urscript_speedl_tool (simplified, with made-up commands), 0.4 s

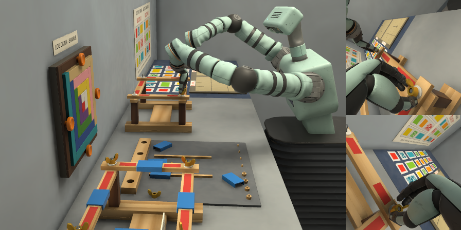R 48 443 1859, -3 100 -1, -25 0 97, 21, tips 13 23 105, 18 56 105, 3 57 105. L 35 442 1560, -9 100 1, -25 -1 -97, 21, tips 13 -22 104, 17 -56 105, 4 -56 105. Base. Camera 625, 0 33 94, 100 0 0

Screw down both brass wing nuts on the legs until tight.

right: speedl(in_tool([0.000, 0.002, -0.001, -0.03, 0.09, 0.49]), a=5)
right: rq_move(192)
right: set_thumb([0.000, 0.000, 0.000])
right: set_index([0.000, 0.000, 0.000])
right: set_middle([0.000, 0.000, 0.000])
left: speedl(in_tool([0.000, -0.002, 0.002, -0.01, -0.02, 0.52]), a=5)
left: rq_move(191)
left: set_thumb([0.000, 0.000, 0.000])
left: set_index([0.002, 0.001, 0.000])
left: set_middle([0.000, 0.000, 0.000])
set_base([0.000, 0.000, 0.000])
